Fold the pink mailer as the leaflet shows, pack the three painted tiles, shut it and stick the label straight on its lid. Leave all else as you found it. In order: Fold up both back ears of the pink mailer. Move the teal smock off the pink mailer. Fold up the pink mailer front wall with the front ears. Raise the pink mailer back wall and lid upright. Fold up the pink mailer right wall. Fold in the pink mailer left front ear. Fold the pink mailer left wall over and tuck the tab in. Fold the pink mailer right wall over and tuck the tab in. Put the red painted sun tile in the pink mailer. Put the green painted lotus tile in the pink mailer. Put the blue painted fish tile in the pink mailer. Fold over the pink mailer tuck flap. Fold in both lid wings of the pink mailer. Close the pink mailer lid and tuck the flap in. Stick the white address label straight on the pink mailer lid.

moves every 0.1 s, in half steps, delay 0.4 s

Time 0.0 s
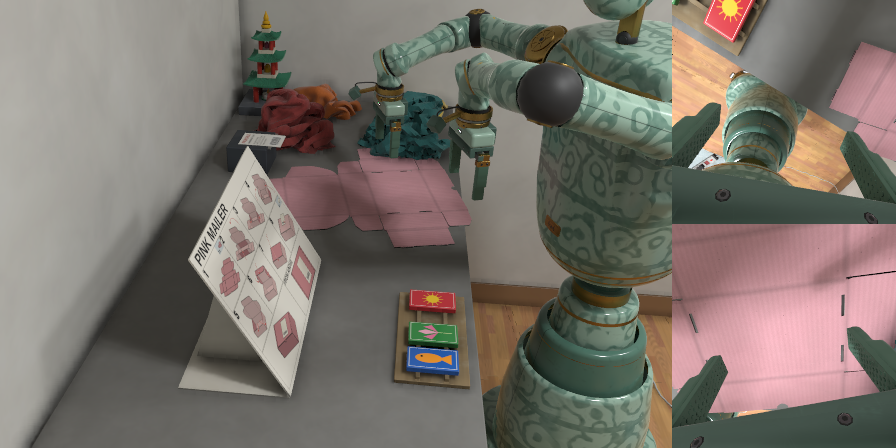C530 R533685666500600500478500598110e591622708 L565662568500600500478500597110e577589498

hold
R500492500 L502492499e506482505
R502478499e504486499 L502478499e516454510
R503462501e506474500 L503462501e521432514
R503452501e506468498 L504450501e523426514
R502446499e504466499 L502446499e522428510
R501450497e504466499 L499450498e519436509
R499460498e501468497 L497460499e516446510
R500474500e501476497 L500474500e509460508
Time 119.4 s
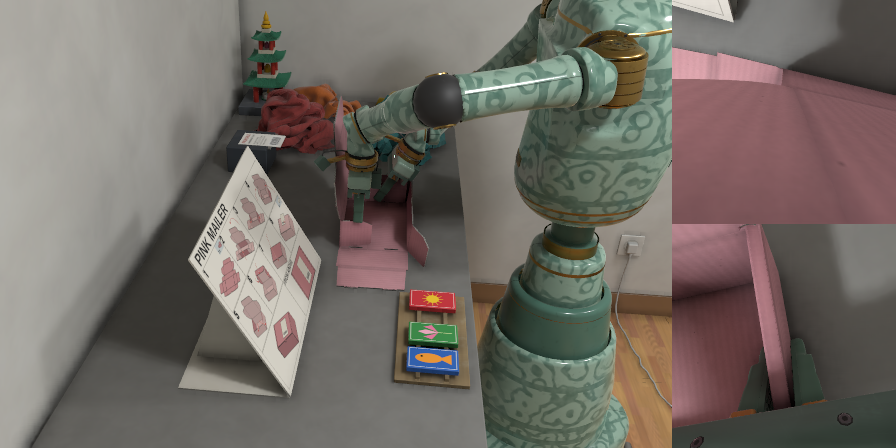C530 R526712648451587503507501600014e596660705 L514698594499600500509500600000e543607538

hold
R498504501502500506494 L505510496
R498504501502500506494 L530486489
R501504497502500506495 L561460481
R501504497502500506495 L579456471501500502500
R501506497499500504500 L591472464
L596486466501500502500
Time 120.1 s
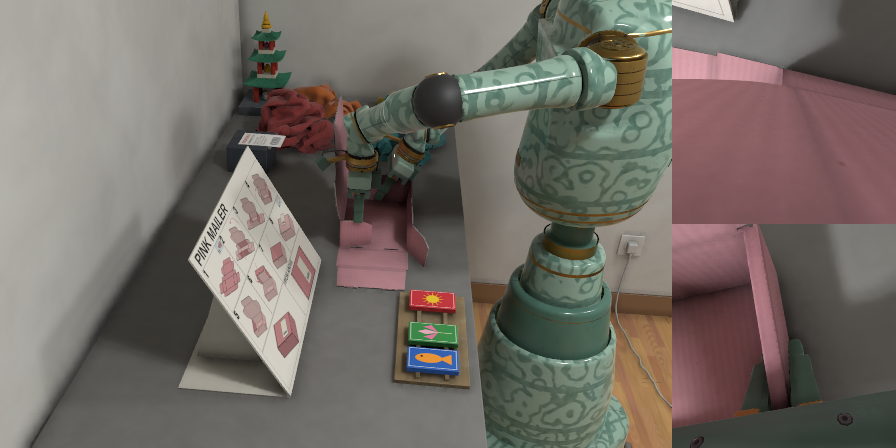C530 R526712649451587504508500600010e596660705 L515698594499600500509500600000e543606536

L598492472499500504500
L600498480
L594504486501500502500
L560504492
L520502498
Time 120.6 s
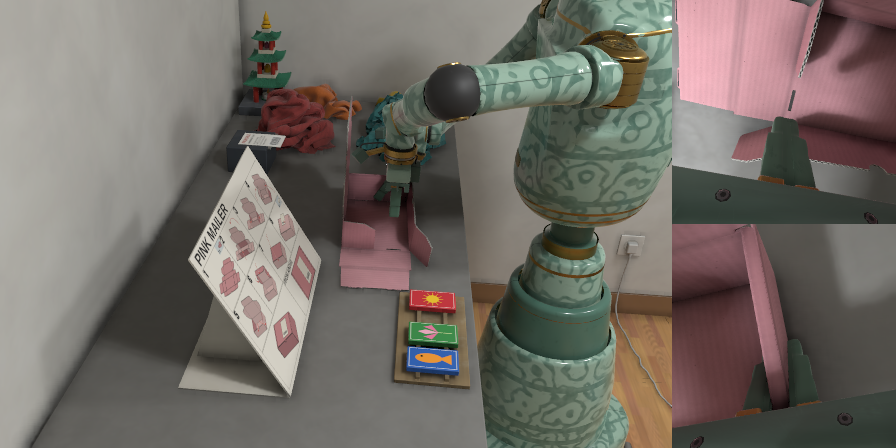C530 R526712648450587504507499600009e596660705 L538690586497600500509500600000e547598522

hold
hold
hold
hold
L502500499
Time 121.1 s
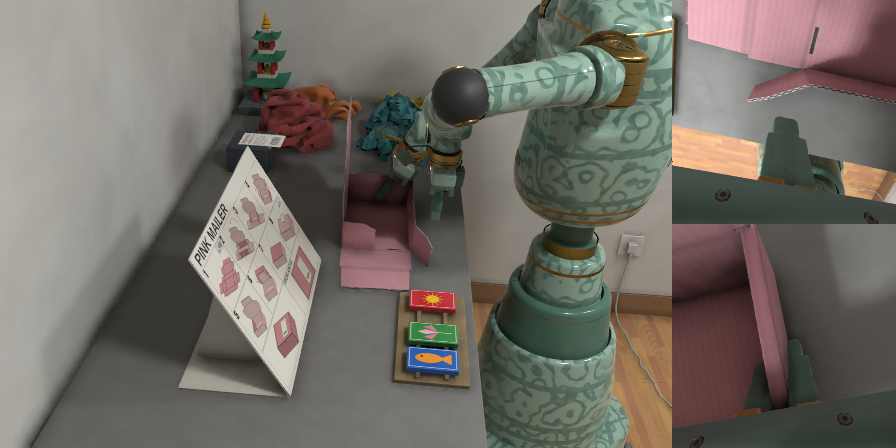C530 R526712648450587504507499600009e596660705 L554690583495600501509500600000e548599521

hold
L502500499
hold
hold
L501536497500498500500
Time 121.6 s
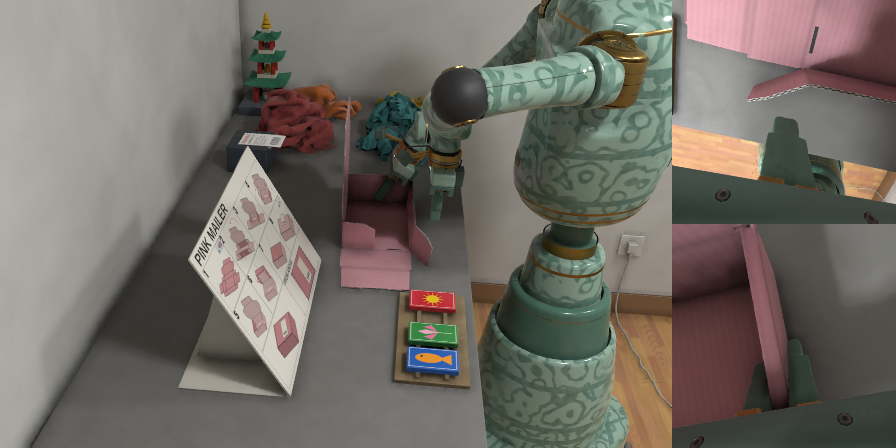C530 R526712648450587504507499600009e596660705 L554690583495600501509500600000e548599521

L501570497
L501582496500498500500e505574503
L498578494e511572496
L483548480501498502500e514540485
L467516468
L455502470
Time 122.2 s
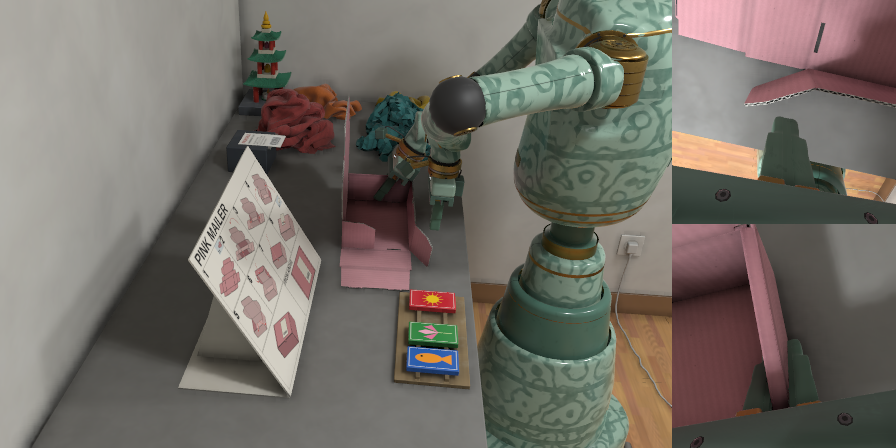C530 R526712648450587504507499600009e596661705 L554700583495600500508500600000e548609522

L450498482
L449498497
R500506500 L448498508
L450498522
L456498533
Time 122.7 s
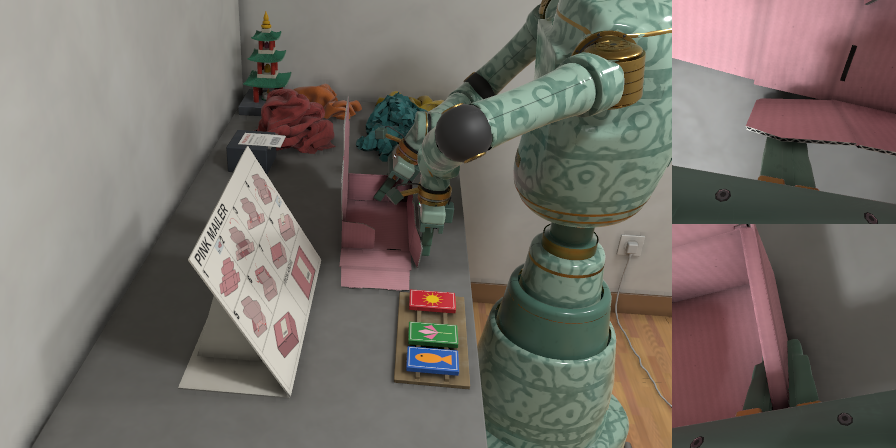C530 R526712648450587504507499600009e596661704 L547709577495600500507500600000e551612517

L467498542
L479498548
L493500550
L503500551
L512500546
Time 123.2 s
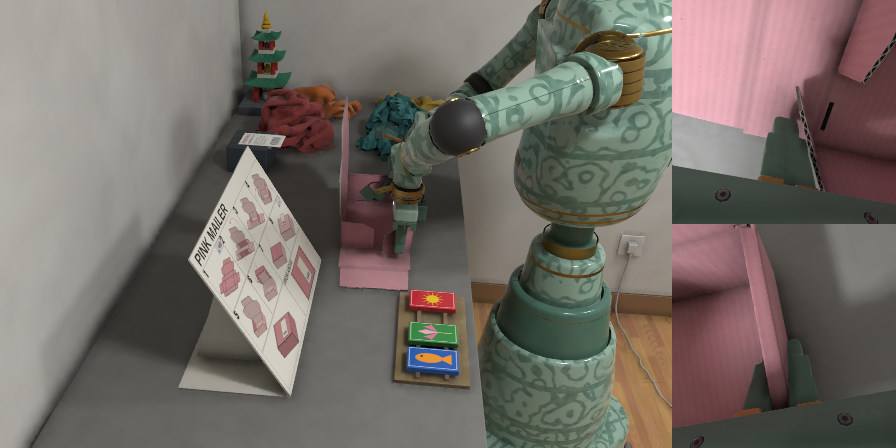C530 R526712648450587504508500600009e596661704 L534708582495600500507500600000e548612524

L520500538
L523500528
L525500521
L524500516
L520500511
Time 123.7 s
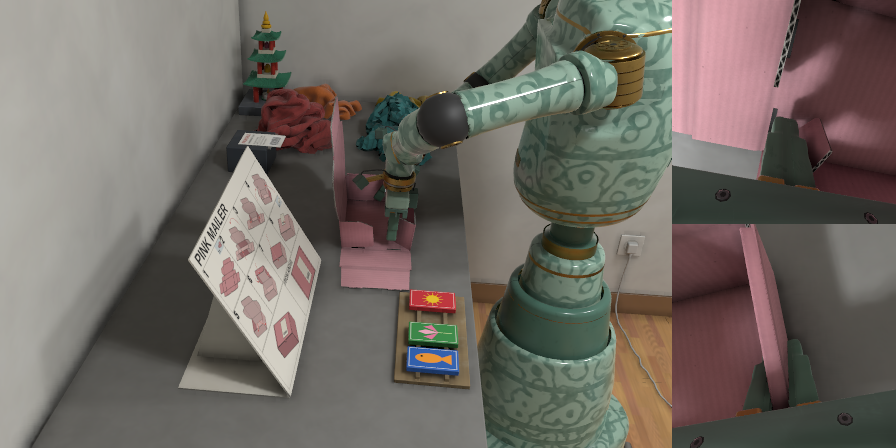C530 R526712648450587504507500600009e596661705 L534708595495600500507500600000e544614535

L512500505
hold
hold
hold
L483464493e497468490
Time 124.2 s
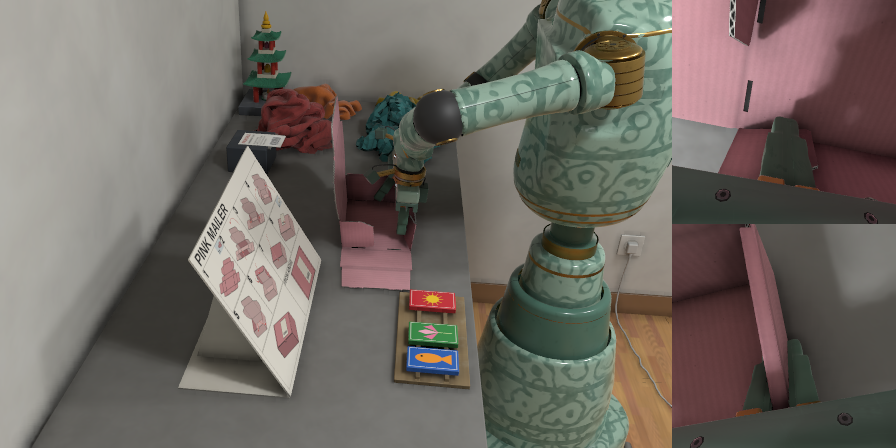C530 R526712648450587504507500600009e596661705 L539709600495600500507500600000e544615538

L469430482
L475414474
L484418467
L474448443499502498500
L462482418499506496500
